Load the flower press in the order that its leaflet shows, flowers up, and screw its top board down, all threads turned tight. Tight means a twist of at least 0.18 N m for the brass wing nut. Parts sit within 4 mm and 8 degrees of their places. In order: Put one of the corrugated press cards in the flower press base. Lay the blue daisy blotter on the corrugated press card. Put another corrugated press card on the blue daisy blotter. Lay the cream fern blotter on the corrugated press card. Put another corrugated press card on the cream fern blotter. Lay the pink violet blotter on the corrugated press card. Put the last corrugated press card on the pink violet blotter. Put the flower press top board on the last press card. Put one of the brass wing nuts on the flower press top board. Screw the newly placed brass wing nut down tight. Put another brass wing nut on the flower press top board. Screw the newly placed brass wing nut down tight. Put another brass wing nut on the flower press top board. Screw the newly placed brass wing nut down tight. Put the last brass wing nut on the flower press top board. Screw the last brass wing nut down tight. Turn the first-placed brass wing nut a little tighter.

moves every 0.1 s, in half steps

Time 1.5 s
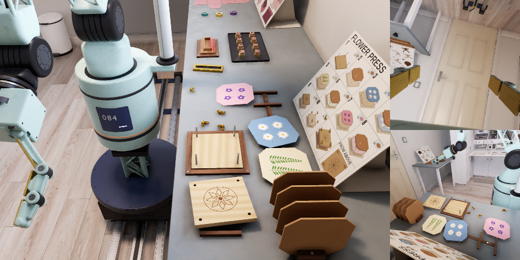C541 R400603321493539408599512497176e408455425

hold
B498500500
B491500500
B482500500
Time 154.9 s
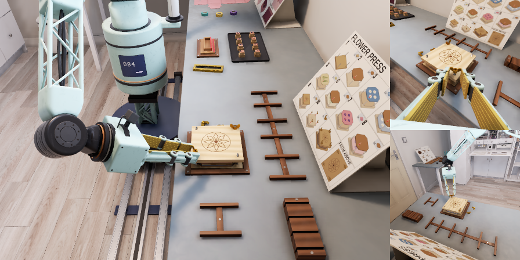C541 R487648402573556539548499412031e421532465

R500492500
R500496500
hold
hold
hold
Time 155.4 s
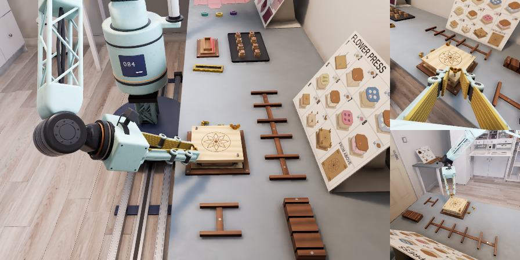C541 R487647402573556539548499412031e421531465

R500504500508500488500
R500508500516500476500
R500514500520500467500
R502514500520500465500
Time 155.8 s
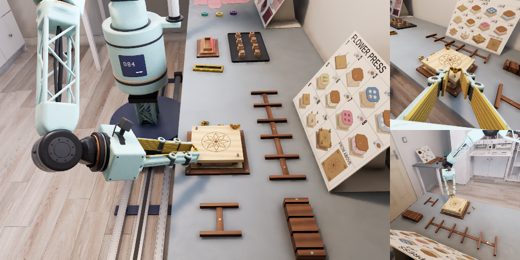C541 R487648402578544544549500413031e418542461

R500514500520500465500
R500514500520500465500
R500512500519500463500
R500514500518502466500
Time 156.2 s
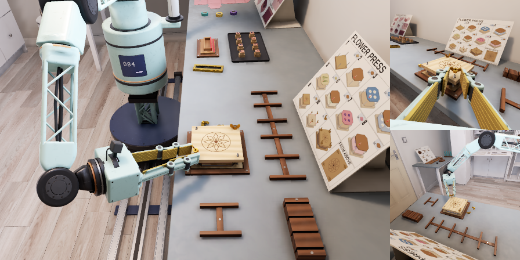C541 R487650402585519549550501413031e415563455

R498516500512502477500
R498512502
R500512502
R500514502
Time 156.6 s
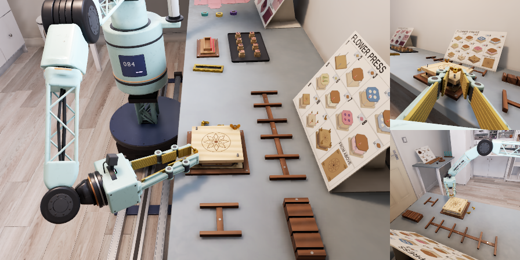C541 R486651402587507549549500413031e414573454

R502516502
R502516502
hold
hold
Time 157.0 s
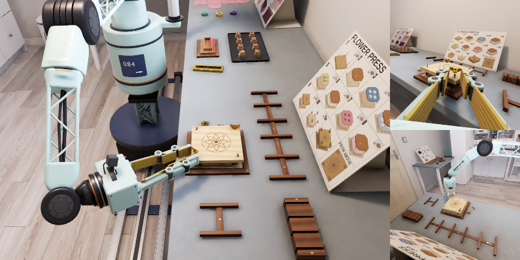C541 R486652402587506549549501413031e414574454

R502508502
R507500505
R538496525
R568492543498500502500
